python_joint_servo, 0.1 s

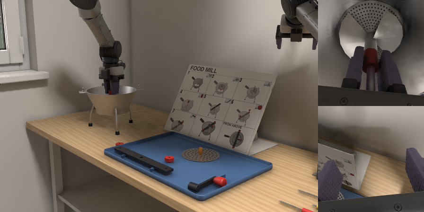R joints -2 16 -34 138 -15 -90 34, 385 -132 377, 72 -1 -70, -1 -100 0, 94. L joints 50 58 -92 55 94 -49 -15, 452 586 160, -1 0 -100, -18 -98 0, 23. Torso joints 774. Base. Camera -881 -168 447, 90 37 -23, 37 -93 0
right.servo_j([-0.030, 0.272, -0.586, 2.409, -0.267, -1.578, 0.593])
right.gripper.move(0.094)
left.servo_j([0.874, 1.015, -1.608, 0.958, 1.643, -0.851, -0.255])
left.gripper.move(0.023)
torso.move(0.774)
base.move(0.000, 0.000, 0.000)

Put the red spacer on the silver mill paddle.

left.gripper.move(0.036)
